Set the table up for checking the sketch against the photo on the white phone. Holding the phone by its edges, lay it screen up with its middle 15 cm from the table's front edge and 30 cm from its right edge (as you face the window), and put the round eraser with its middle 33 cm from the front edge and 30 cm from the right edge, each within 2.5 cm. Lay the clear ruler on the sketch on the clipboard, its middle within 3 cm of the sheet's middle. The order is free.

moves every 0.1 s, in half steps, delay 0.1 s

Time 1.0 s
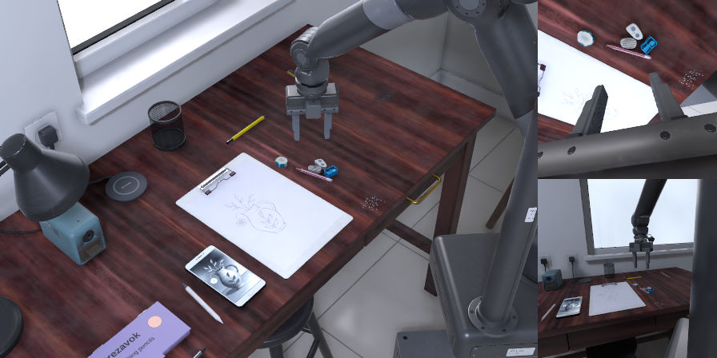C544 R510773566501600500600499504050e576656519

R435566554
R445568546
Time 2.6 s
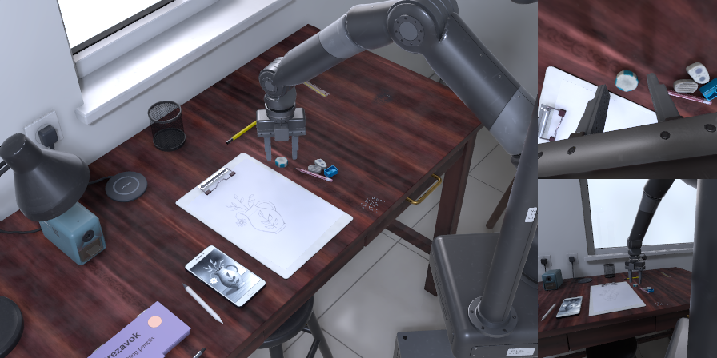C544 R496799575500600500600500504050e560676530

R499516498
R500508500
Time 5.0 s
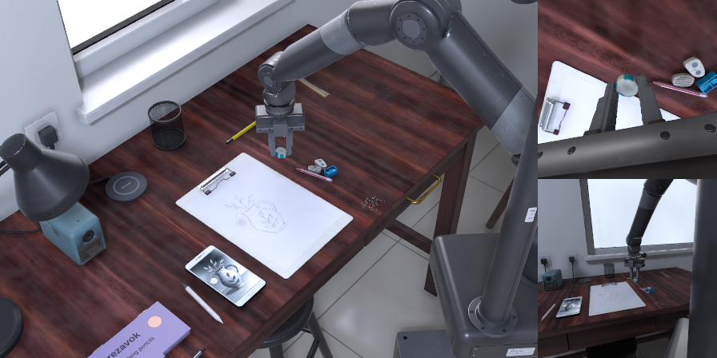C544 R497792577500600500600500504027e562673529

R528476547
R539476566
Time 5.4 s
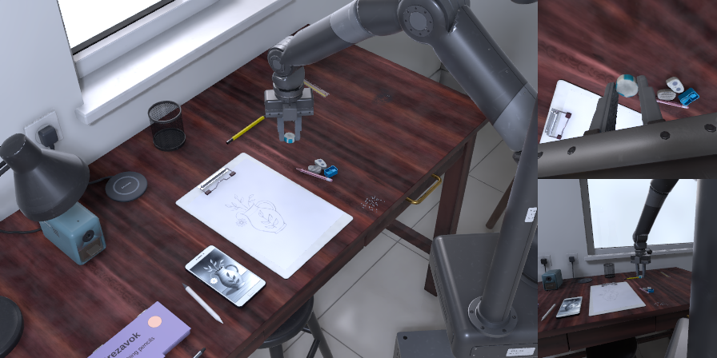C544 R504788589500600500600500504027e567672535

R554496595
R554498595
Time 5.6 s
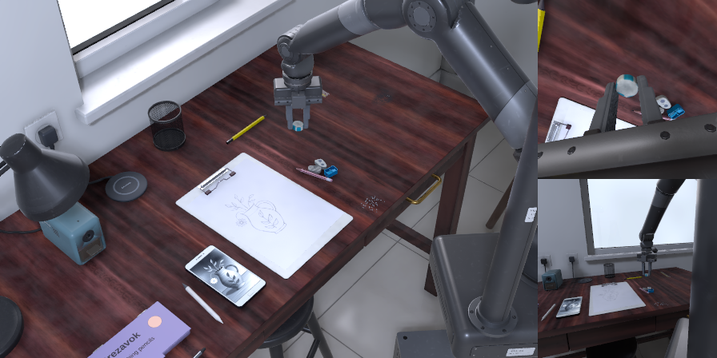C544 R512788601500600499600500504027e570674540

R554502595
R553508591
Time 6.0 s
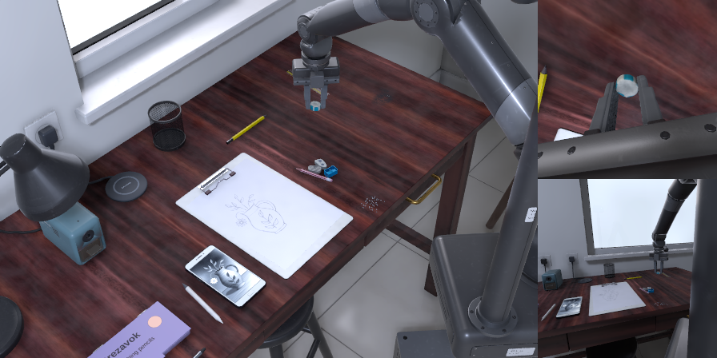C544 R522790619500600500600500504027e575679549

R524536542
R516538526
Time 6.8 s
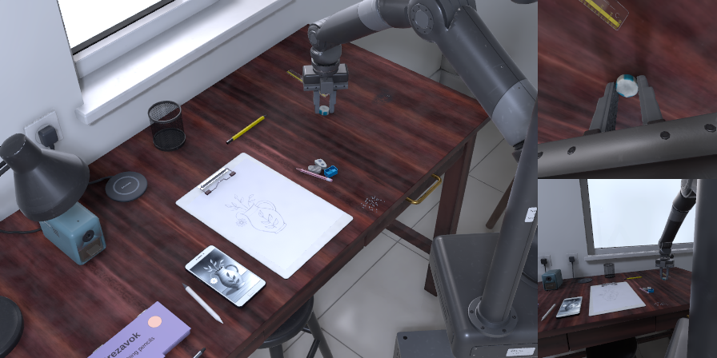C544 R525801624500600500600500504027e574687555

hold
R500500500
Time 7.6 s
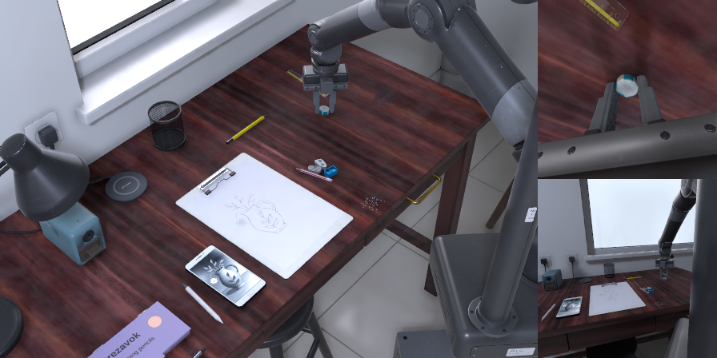C544 R525801624500600500600500504027e574687555

hold
hold
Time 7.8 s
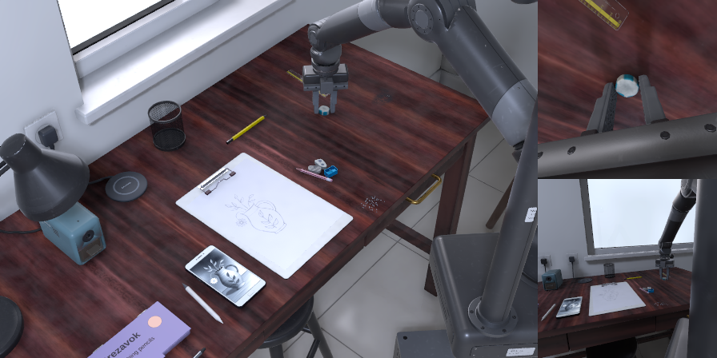C544 R525801624500600500600500504045e574687555

hold
hold
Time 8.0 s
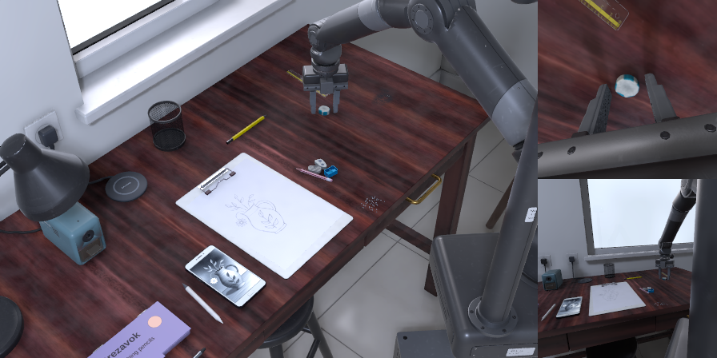C544 R525801624500600500600500504046e574687555

hold
R500494500
R500486500
R500476504
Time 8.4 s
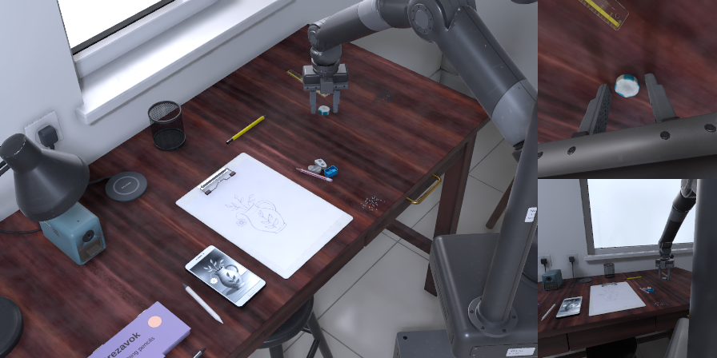C544 R525800624500600500600500504046e575686555

R498470511500500500492
R493466526500494500500
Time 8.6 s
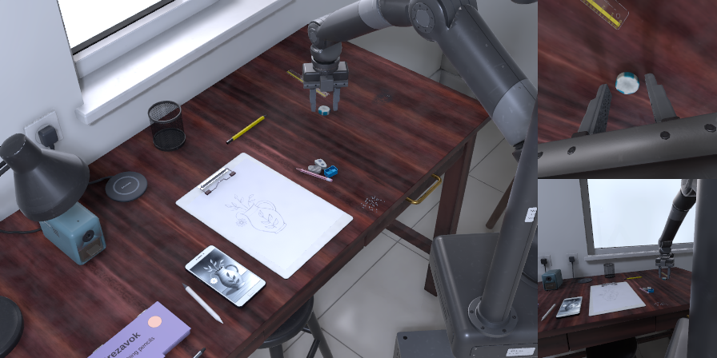C544 R525797625500600500600500504046e575686555

R490470542500486500500
R488480554500476500500
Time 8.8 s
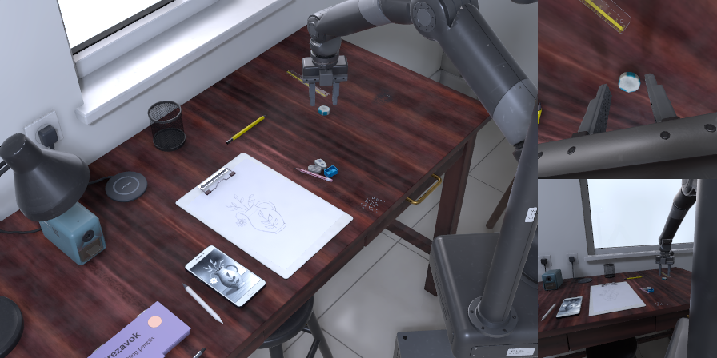C544 R524794627500600500600500507044e575687556

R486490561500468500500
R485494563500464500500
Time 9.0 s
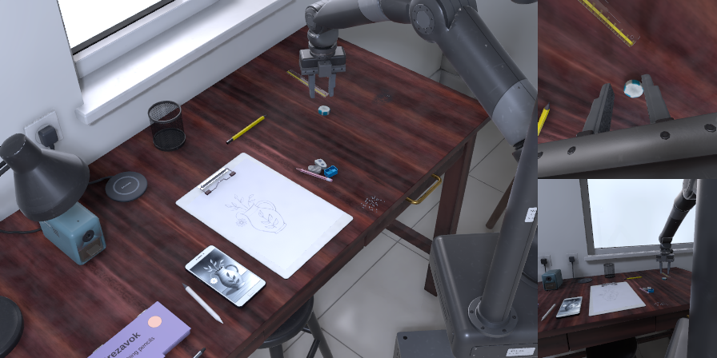C544 R522792635500600500598500520038e576693560

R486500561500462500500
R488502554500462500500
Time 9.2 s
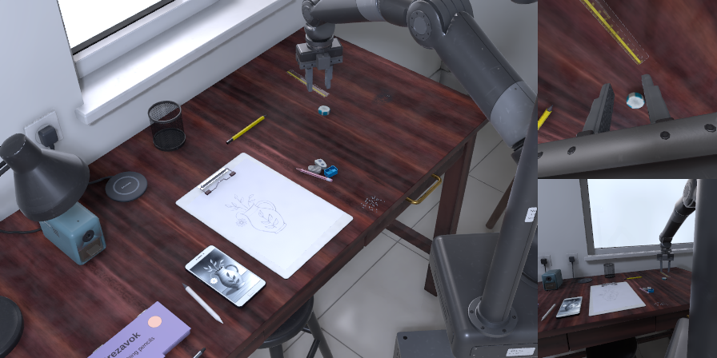C544 R521792642500600500594500533038e575700564

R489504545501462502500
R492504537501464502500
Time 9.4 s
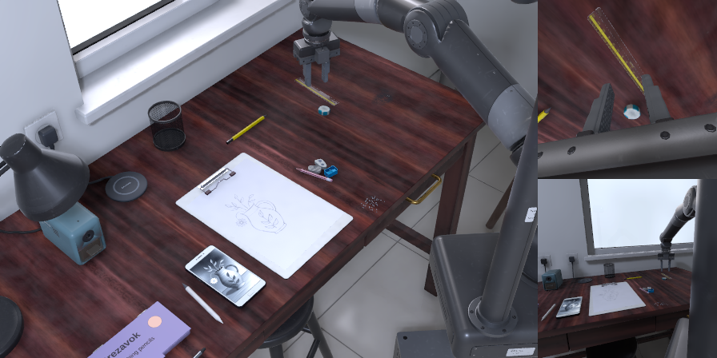C544 R520792645500600499590500543038e575708566

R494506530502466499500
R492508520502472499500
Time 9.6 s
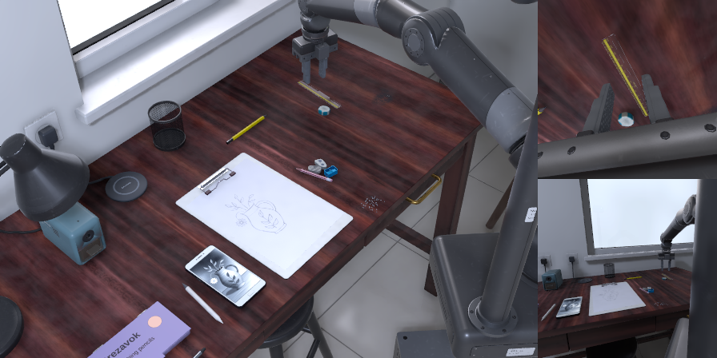C544 R520792649500600500584500554038e574714568

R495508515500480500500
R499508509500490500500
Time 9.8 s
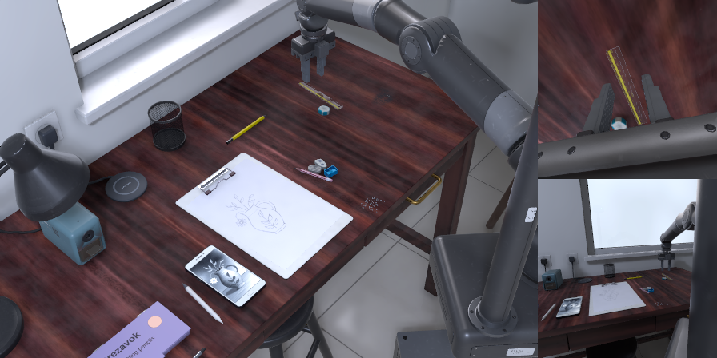C544 R519793651500600500579500562038e574718569

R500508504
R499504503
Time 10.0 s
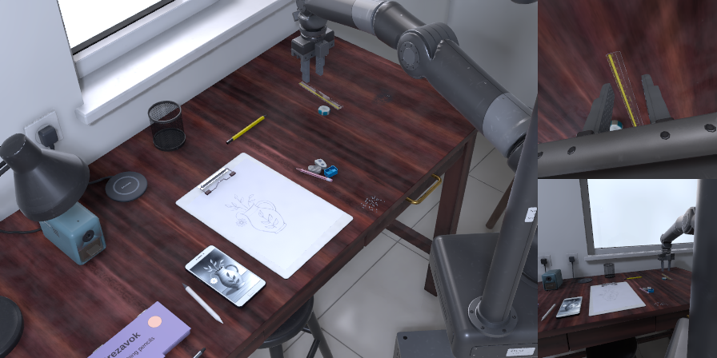C544 R519794652500600500577500564038e574720569

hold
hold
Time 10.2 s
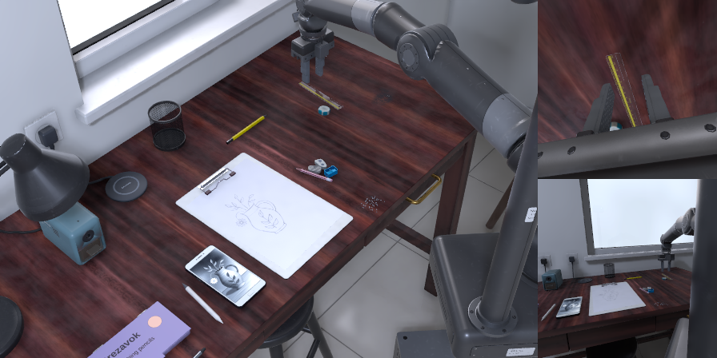C544 R519795652500600500577500564038e574721569

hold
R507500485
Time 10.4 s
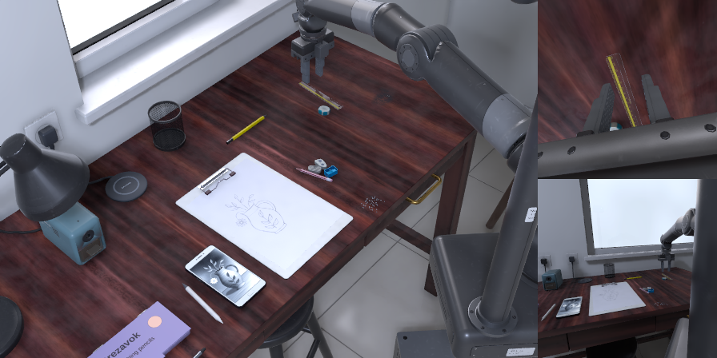C544 R519795652500600500577500564038e574720569

R514500469
R520496461
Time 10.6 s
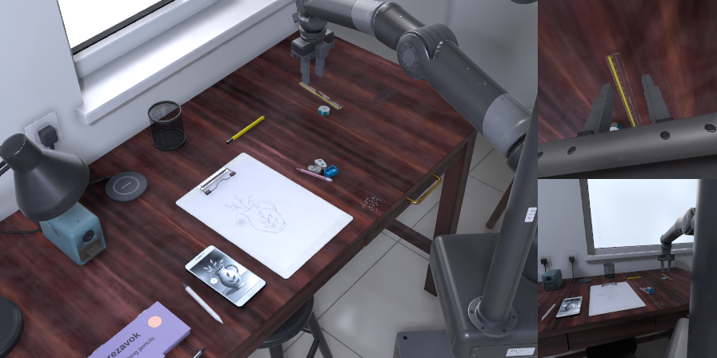C544 R520795649500600500577500564038e575713568

R520498461
R518498468
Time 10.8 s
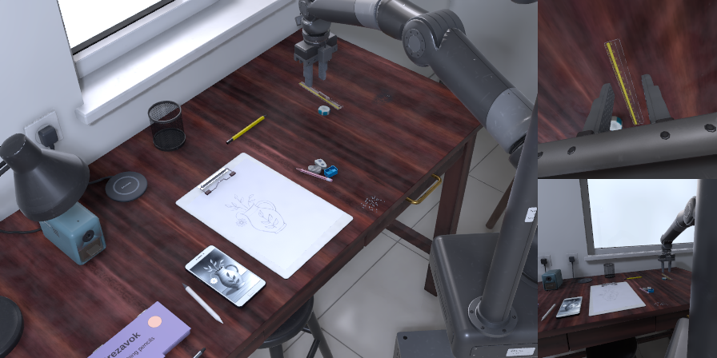C544 R522795646500600500577500564038e577705567

R513498476
R506498487
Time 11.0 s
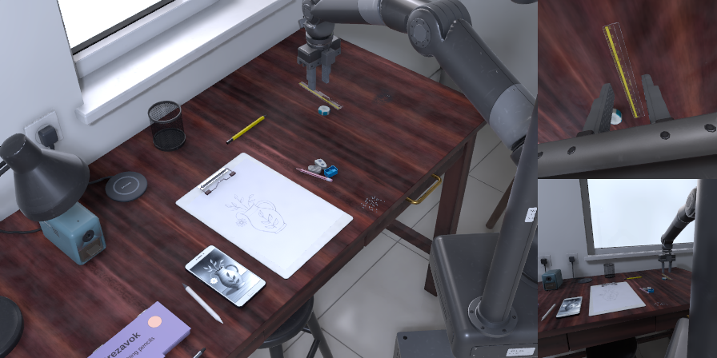C544 R523795642500600500577500564038e578701565

hold
R502500499
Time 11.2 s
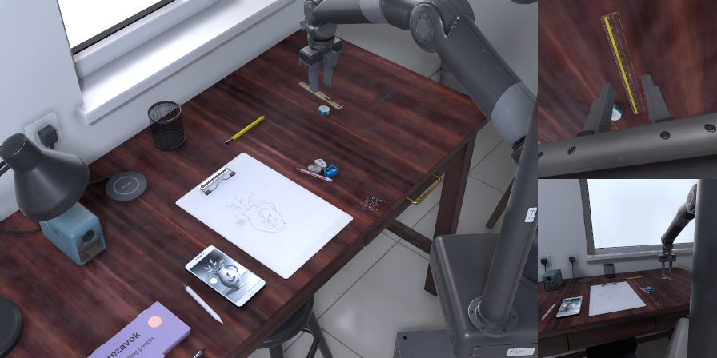C544 R524795642500600500577500564038e578700565

hold
hold
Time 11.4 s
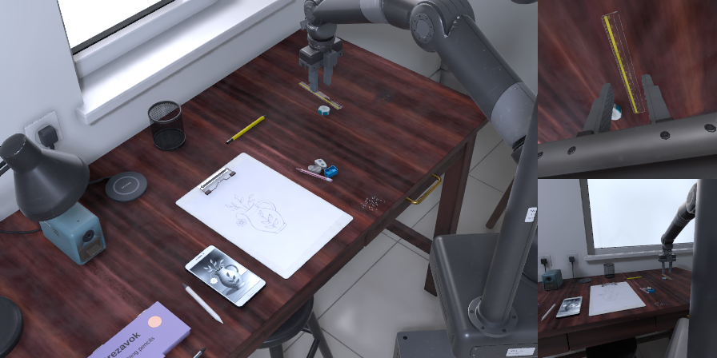C544 R524795642500600500577500564038e578700565

R498508501
R496520501500498500500
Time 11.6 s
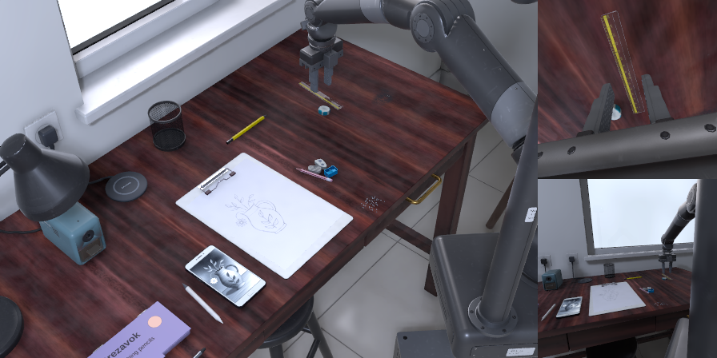C544 R524795642500600500577500564038e578700565

R497528499
R497526499
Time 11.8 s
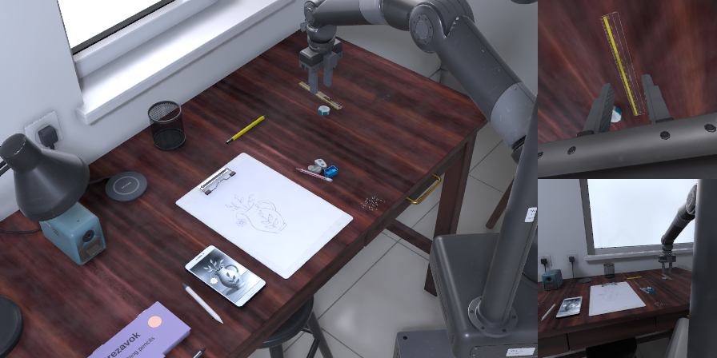C544 R523797642500600500576500565038e577702566

R500522500
R500516500
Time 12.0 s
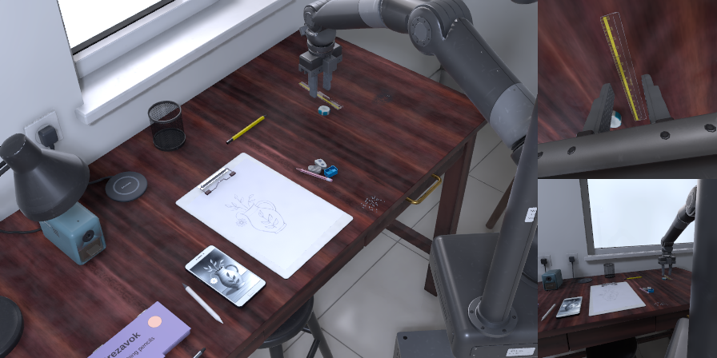C544 R523800642500600500576500565038e577703566

R500508500
R500506500
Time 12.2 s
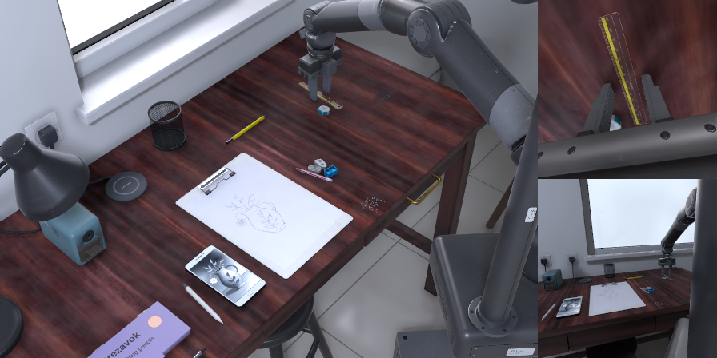C544 R523802642500600500576500565038e577704566

hold
hold
R500504500500500500476
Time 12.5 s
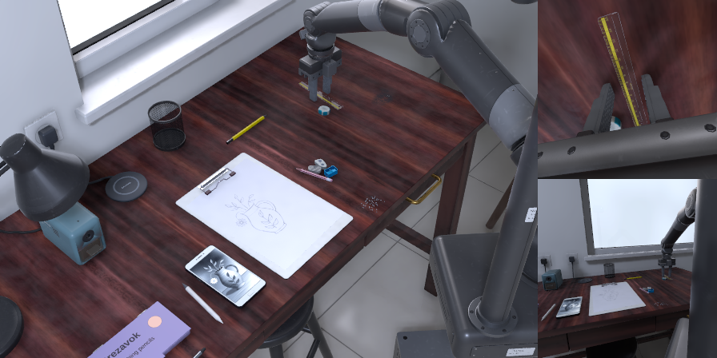C544 R523802642501600500576499565038e577704566

hold
hold
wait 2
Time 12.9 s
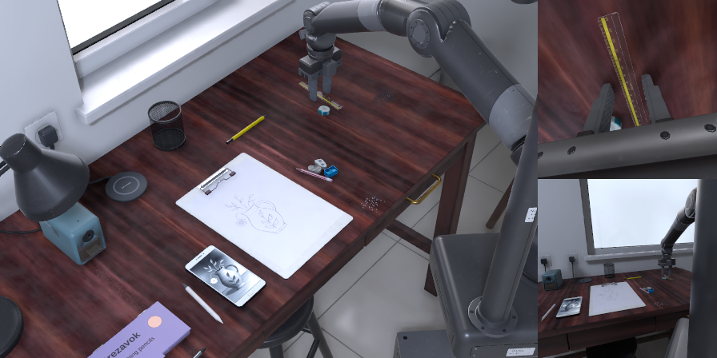C544 R523802642501600500576499565028e577704566

hold
hold
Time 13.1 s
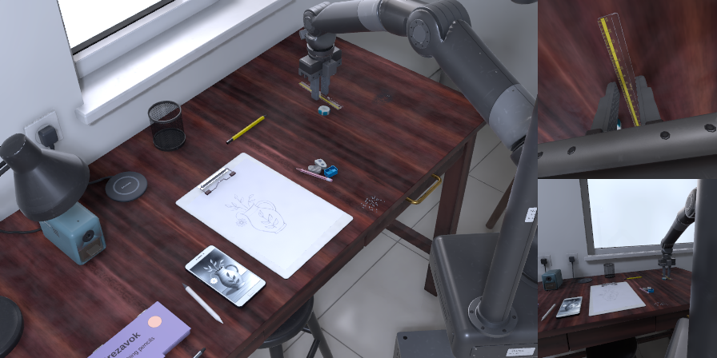C544 R523802642501600500576499565020e577704566

hold
R499498498
R499488498
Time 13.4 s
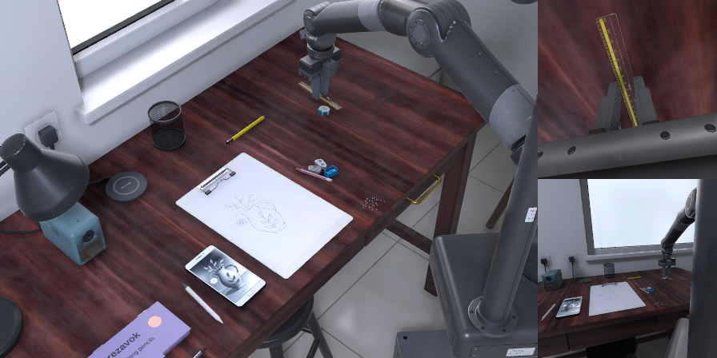C544 R523802642501600500576499565019e577704566

R500472500499500503490
R500456500
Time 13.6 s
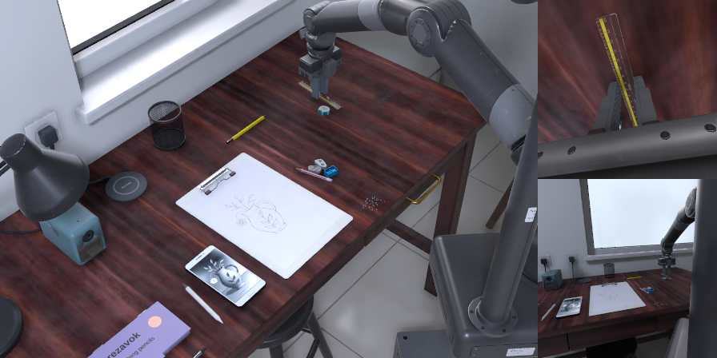C544 R523799642500600500576500565019e577702566

R500460500500500500500
hold
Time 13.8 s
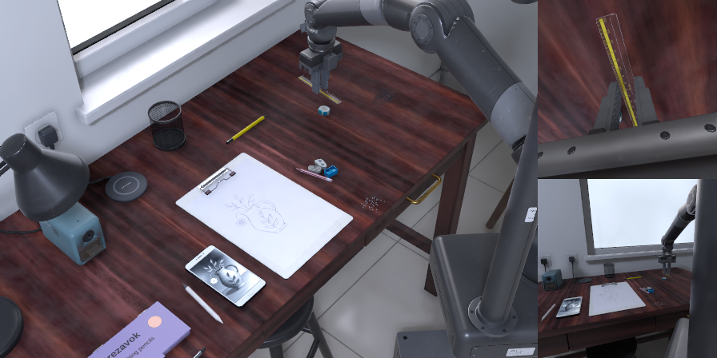C544 R523794641500600500576500565019e578700565

R500496500
hold
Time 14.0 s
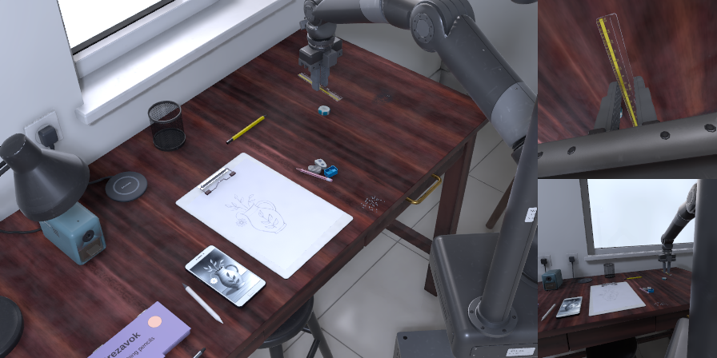C544 R523794641500600500576500565019e578700565

R500498500
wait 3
R496490489
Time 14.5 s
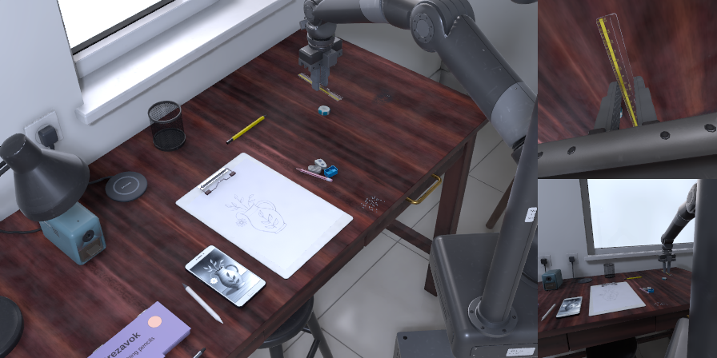C544 R523794641500600500576500565019e578700565

R491478476500498500500
R482470451
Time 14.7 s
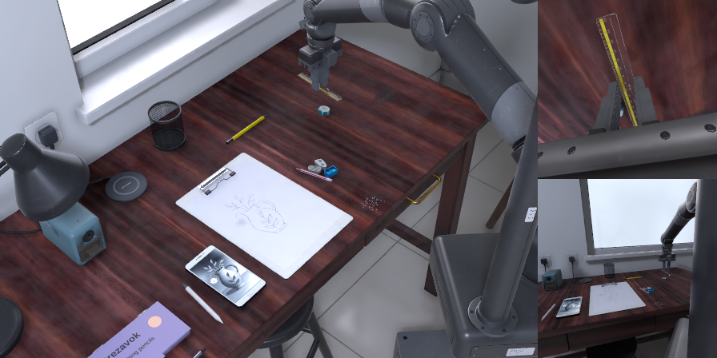C544 R522792639500600500576500565019e578697564

R477472432500498500500
R469478411500496500500
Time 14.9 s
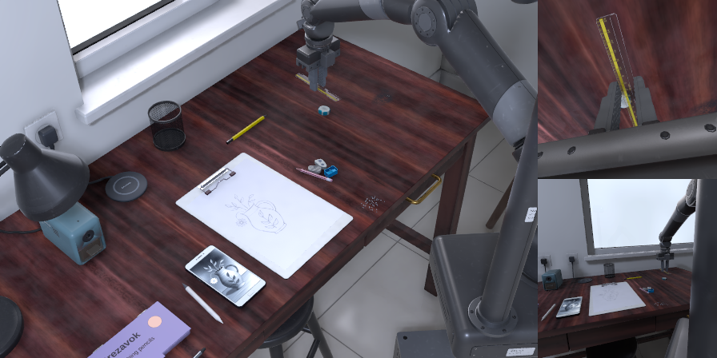C544 R519789630500600501575500566019e577691560

R468488401
R464494396499496498500
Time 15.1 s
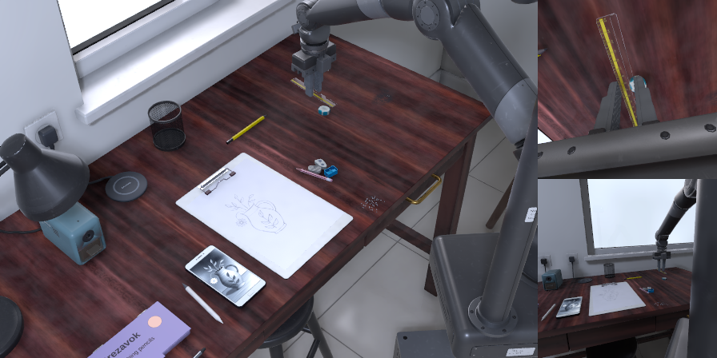C544 R515788620500600501574500567019e576685555

R466496397
R466498395498496501500
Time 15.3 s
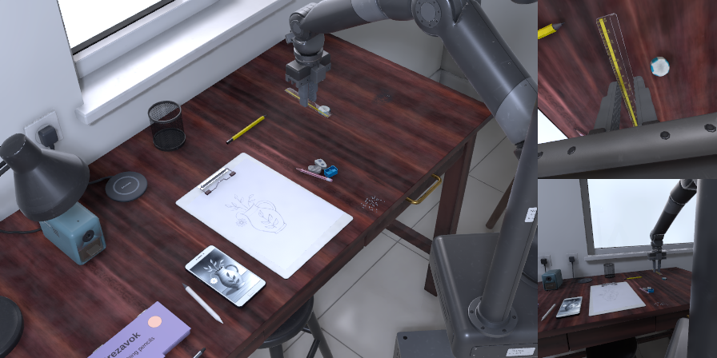C544 R511788609500600501574499568019e574680550

R466500395
R464500396500498500500
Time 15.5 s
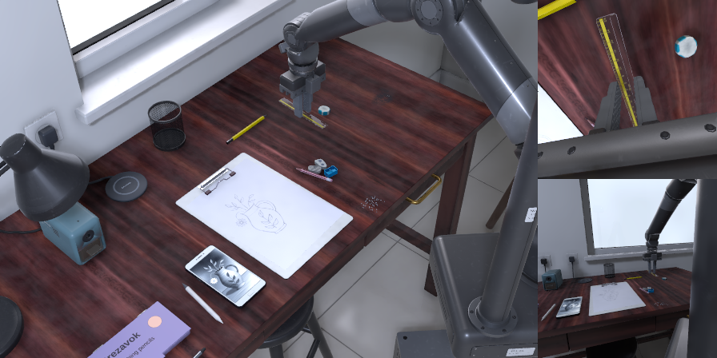C544 R508788598500600500573500568019e573676545

R464498396499496498500
R464498398
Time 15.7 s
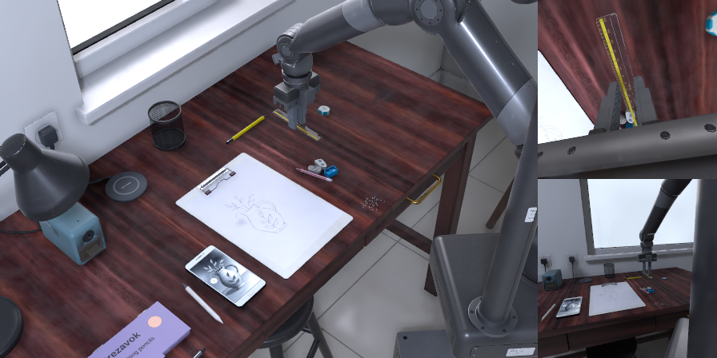C544 R504788590500600500572500569019e571673539

R466500397
R466498397500498500500
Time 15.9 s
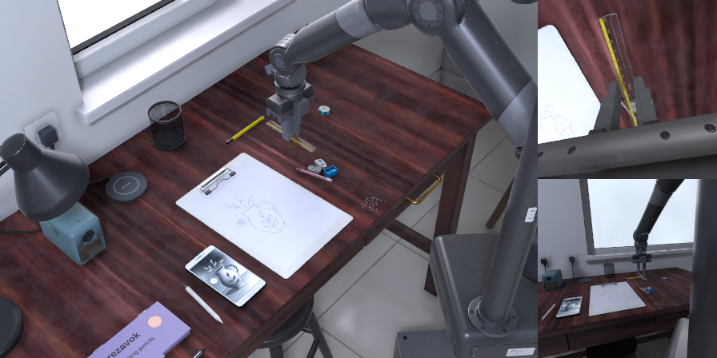C544 R501788579500600500572500570019e569670535

R464500396500496500500
R464498398500496500500
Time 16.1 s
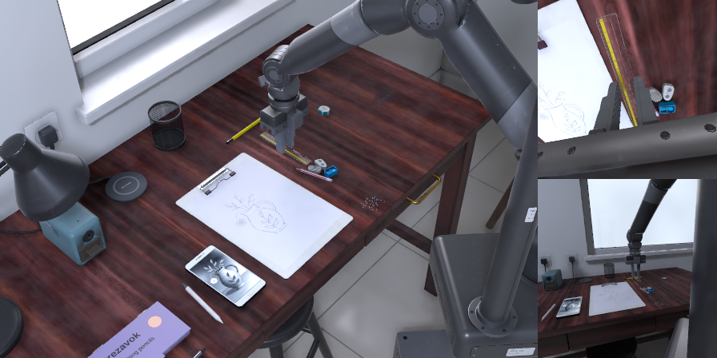C544 R497788568500600500571500571019e567668529

R466500397498496501500
R466502397498496501500
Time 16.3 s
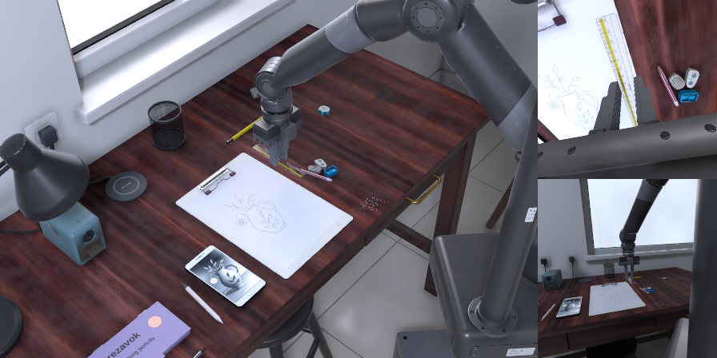C544 R493788558500600500570500572019e565667525

R466508402500496500500
R471518415
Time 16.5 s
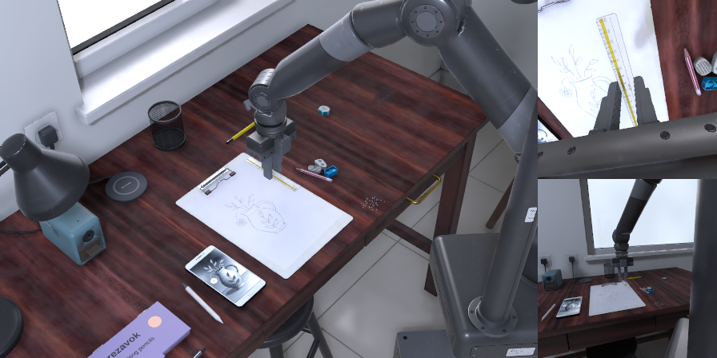C544 R488789545500600500568500573019e563666520

R478530434500498500500
R486536456
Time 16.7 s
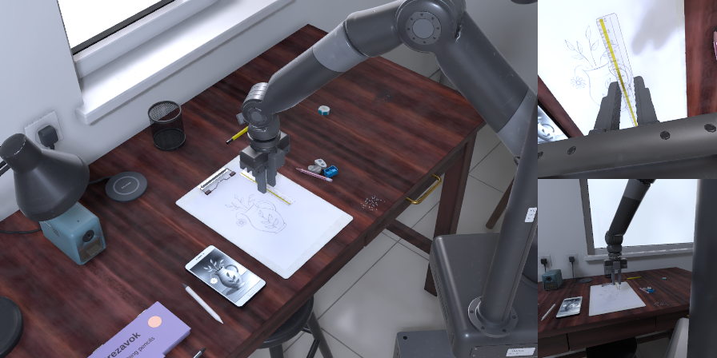C544 R487791540500600500568500573019e560668517

R490538474500498500500
R495534487
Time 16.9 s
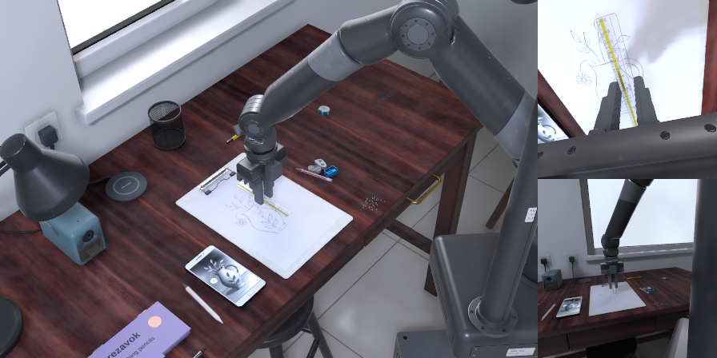C544 R485796536500600500568500574019e557670516

R498528494
R500522500
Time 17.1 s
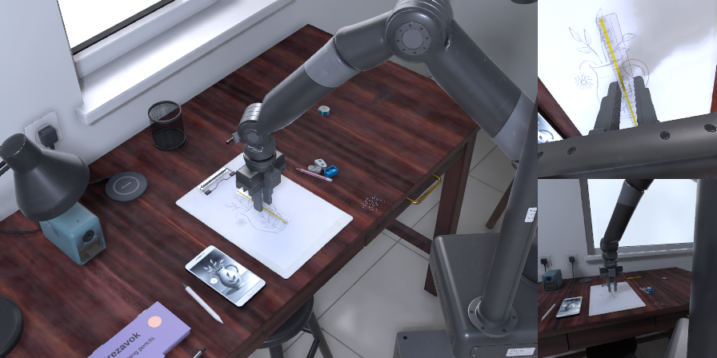C544 R485799536500600500568500574019e556671517

R500518500
R500510500
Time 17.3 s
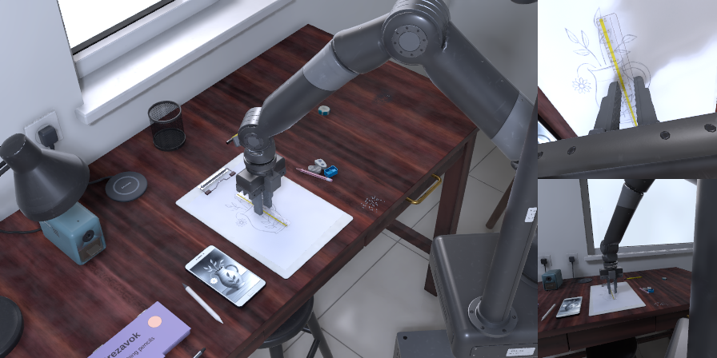C544 R485801536500600500568500574019e555672517

hold
hold
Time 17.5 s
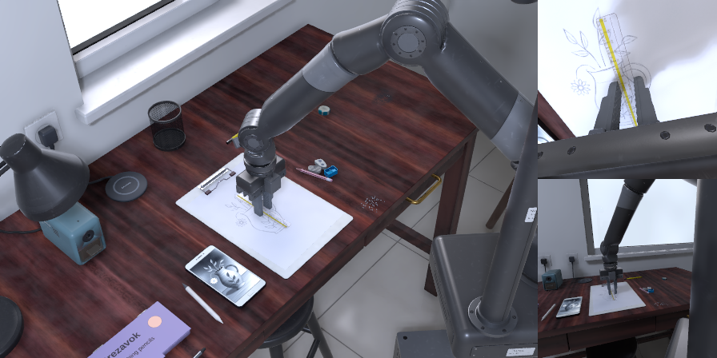C544 R485801536500600500568500574019e555672517

R500498500
R500496500500500500514
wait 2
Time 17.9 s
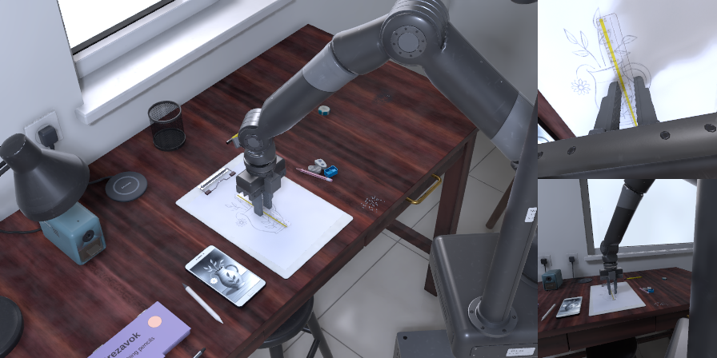C544 R485800536500600500568500574019e555672517

hold
hold
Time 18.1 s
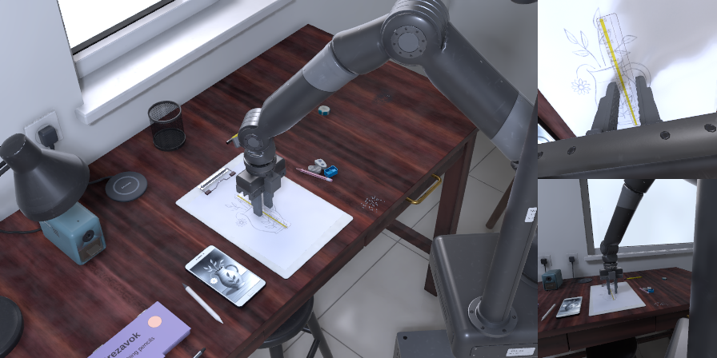C544 R485800536500600500568500574033e555672517

hold
hold
